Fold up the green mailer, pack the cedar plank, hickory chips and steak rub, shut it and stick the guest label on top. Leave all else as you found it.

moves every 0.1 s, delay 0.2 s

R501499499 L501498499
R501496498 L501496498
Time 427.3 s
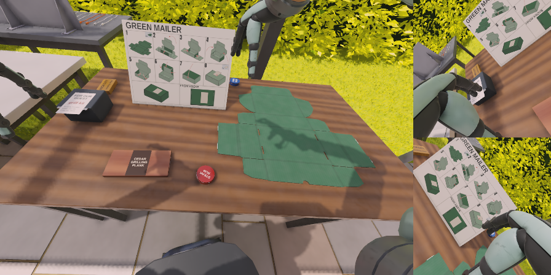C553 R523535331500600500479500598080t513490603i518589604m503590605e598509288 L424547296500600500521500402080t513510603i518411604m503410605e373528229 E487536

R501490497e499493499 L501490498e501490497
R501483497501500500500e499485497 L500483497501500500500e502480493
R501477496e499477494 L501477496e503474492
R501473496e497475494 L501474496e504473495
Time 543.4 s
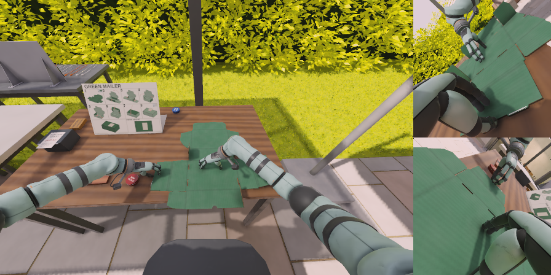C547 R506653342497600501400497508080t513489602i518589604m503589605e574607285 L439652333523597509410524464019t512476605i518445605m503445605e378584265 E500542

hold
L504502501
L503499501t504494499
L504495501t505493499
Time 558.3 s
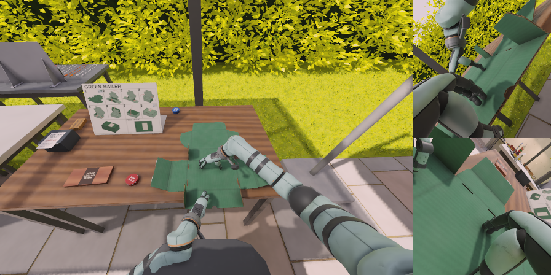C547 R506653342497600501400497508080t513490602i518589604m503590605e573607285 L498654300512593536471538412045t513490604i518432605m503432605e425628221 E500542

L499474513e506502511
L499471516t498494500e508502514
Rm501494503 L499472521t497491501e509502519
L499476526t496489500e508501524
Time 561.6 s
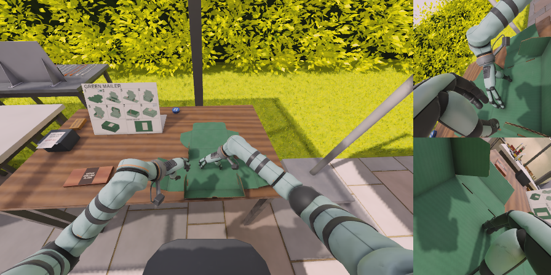C547 R506653342497600501400497508080t513489602i518589604m504590605e574607285 L476618317512598515430519431027t513480604i518440605m503440605e403615257 E500542

Rt499506501 L492503554498527505500e512474547
L495506554499526504500e522476546
L502512551501521504500e532483540
L509518547503515503500
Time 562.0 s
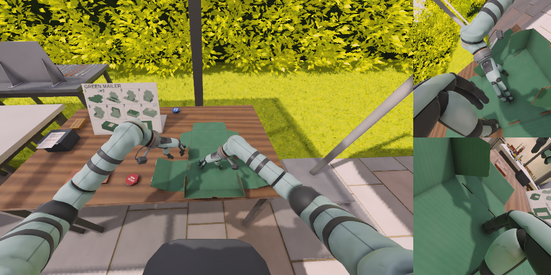C547 R506653342497600501400497508080t513489602i518589604m504590605e573607285 L469617338508600504407509464028t513481604i518440605m503440606e401601277 E500542

L516523544505510502500
L519525539506507501500
L513517523
L505507507502501501500
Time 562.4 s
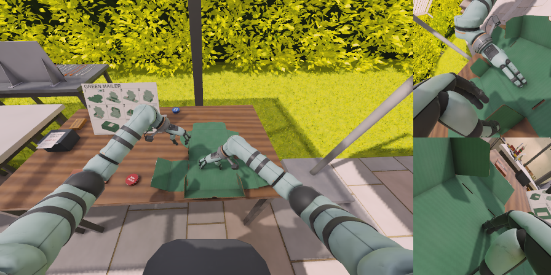C547 R506653342497600501400497508080t513489602i518589604m504590605e573607285 L472624360506600505401507489029t512482604i518440605m503440606e417594293 E500542

hold
Rt498506501m499494502
hold
hold
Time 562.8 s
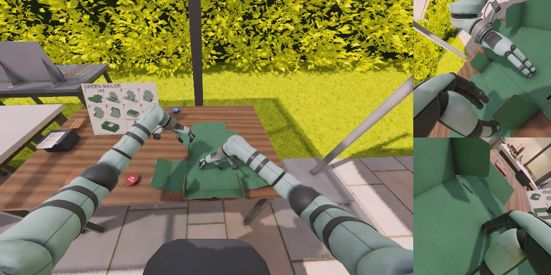C547 R505653342497600501400497508080t513489602i518589604m504590605e573607285 L475629365505599509400506493029t512482604i518440605m503440606e424593296 E500542

Rm500494503
hold
hold
hold
hold
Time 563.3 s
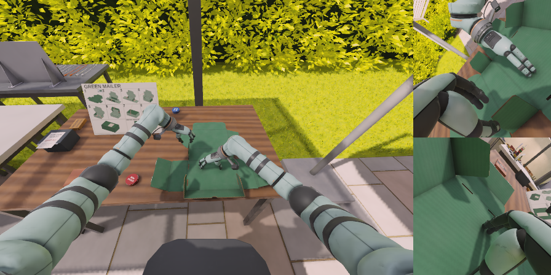C547 R505653342497600501400496508080t513490602i518589604m503590606e573607285 L475629365505599509400506493029t512482604i518440605m503440606e424593296 E500542

Rm500494502
hold
hold
Rm499494501
hold
hold
hold
Rm500494502
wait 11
Rm500494503
Rt498506501
hold
hold
